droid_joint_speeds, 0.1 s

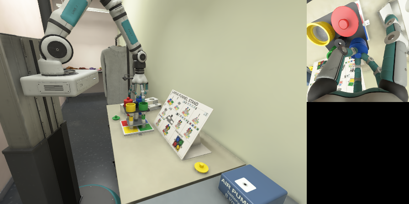R joints -32 25 125 0 30 1, 418 228 204, 0 0 -100, 85 52 0, 14, tips 0 -14 146, 94 -31 143, 10 12 147, -9 12 147, -94 -31 143. Torso joints 865. Base. Camera 442 -684 473, 7 94 -32, 100 -7 2

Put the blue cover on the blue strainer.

[-0.02, 0.04, 0.00, 0.00, -0.05, 0.02, 1.00, 0.000, 0.000, 0.000, 0.000, 0.000, 0.000, 0.000, 0.000, 0.000, 0.000, 0.000, 0.000, 0.000, 0.000, 0.000, 0.000, 0.000, 0.000, 0.00]
